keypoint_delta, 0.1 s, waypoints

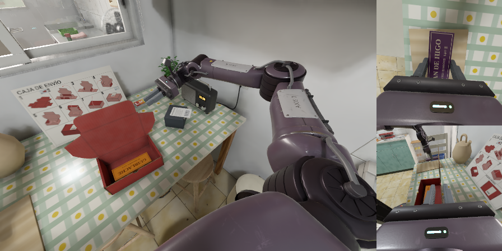R -164 337 466, -77 32 -55, -57 2 82, 20. L -623 502 45, -18 97 19, 73 0 68, 54. Base. Camera 591, 0 72 70, 100 0 0

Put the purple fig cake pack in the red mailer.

R500500500499500500499500500 L530492517523500491507500529 B500500500
